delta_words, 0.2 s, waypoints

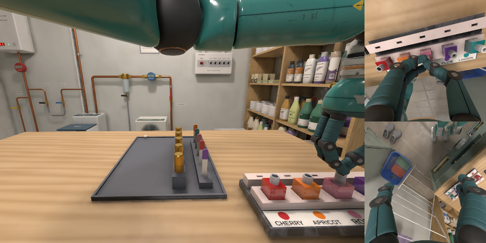R 347 -140 -130, 0 100 0, -70 0 71, 126, tips 0 -75 146, 12 74 147, -12 74 147. L 283 141 247, 0 100 0, 97 0 -24, 0, tips 0 4 144, 12 -4 146, -12 -4 146. Base. Head 45 14. Camera 237, 0 25 97, 100 0 0

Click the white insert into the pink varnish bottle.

R left 1 up 1 near 1i500500500m500500500 L up 1 near 1 open 13t500512502i500488501m500488501 B500500500 E499500
